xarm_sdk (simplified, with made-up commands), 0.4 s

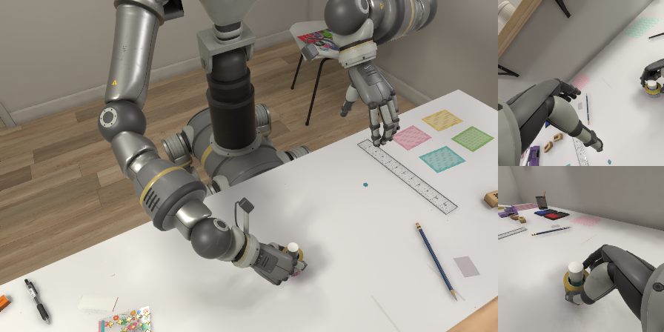R 655 -154 46, -24 60 -77, 93 36 0, 28, tips 13 9 105, 12 62 105, 5 37 55, -8 35 50, -18 34 45. L 597 25 282, 0 0 -100, -100 0 0, 81, tips 13 10 103, 18 -89 104, 3 -90 105, -11 -90 102, -24 -88 86. Camera 968 -379 711, -64 29 -71, 46 88 -6
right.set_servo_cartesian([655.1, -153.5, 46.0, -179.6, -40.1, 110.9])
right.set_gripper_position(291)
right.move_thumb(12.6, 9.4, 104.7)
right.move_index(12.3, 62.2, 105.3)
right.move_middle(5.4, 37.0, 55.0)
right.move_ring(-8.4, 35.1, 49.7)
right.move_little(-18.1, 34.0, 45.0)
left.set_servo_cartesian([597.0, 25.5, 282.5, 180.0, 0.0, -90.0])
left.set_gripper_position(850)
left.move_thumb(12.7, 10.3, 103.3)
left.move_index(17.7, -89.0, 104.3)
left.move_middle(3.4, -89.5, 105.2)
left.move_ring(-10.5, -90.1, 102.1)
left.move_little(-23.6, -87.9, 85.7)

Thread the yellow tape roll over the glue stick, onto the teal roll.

right.set_servo_cartesian([655.1, -153.5, 41.0, -179.6, -40.0, 110.8])
right.set_gripper_position(129)
right.move_thumb(12.8, 15.3, 104.5)
right.move_index(13.3, 57.0, 105.0)
right.move_middle(5.4, 37.0, 55.1)
right.move_little(-17.8, 33.9, 45.0)
left.set_servo_cartesian([597.1, 25.7, 282.5, 180.0, 0.0, -90.0])
